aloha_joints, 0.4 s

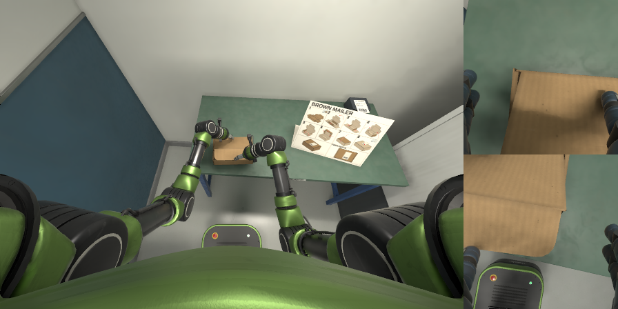R joints -10 -3 110 36 -91 82, 504 -93 169, 39 0 -92, 25 -96 11, 126, tips 0 -75 145, 12 74 147, -12 74 147. L joints -12 16 77 31 -66 88, 648 70 112, 41 10 -91, 3 -99 -10, 126, tips 0 75 146, 12 -74 147, -12 -74 147. Torso joints 770. Base. Head 0 62. Camera 98 0 937, 47 0 -88, 0 -100 0
[-0.216, 0.279, 1.345, 0.547, -1.157, 1.536, 1.00, 0.000, 0.075, 0.146, 0.012, -0.074, 0.147, -0.012, -0.074, 0.147, -0.169, -0.048, 1.928, 0.626, -1.581, 1.425, 1.00, 0.000, -0.075, 0.145, 0.012, 0.074, 0.147, -0.012, 0.074, 0.147, 0.770, 0.000, 0.000, 0.000, 0.001, 1.082]

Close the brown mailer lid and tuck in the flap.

[-0.216, 0.276, 1.346, 0.547, -1.156, 1.535, 1.00, 0.000, 0.074, 0.146, 0.012, -0.073, 0.147, -0.012, -0.074, 0.147, -0.166, -0.024, 1.850, 0.631, -1.545, 1.382, 1.00, 0.000, -0.075, 0.145, 0.012, 0.074, 0.147, -0.012, 0.074, 0.147, 0.770, 0.000, 0.000, 0.000, 0.000, 1.082]
